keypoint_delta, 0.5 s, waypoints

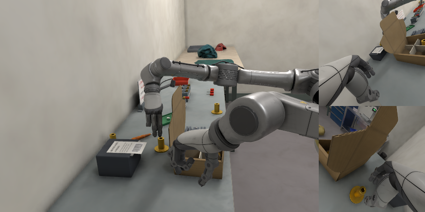R -35 424 921, -2 100 -3, -1 -3 -100, 45, tips 14 20 134, 25 81 135, 6 81 136, -11 44 71. L 52 354 517, -14 98 13, 74 19 -64, 45, tips 14 -20 134, 25 -81 135, 7 -81 135, -11 -43 72. Base. Camera 509, -2 33 94, 100 7 0

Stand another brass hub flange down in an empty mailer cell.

R509516501498499491498500510t501506500i500496500m500494500r500500499 L500500499503502498496500503t500500500i500500500m500500500r500500500 B500500500
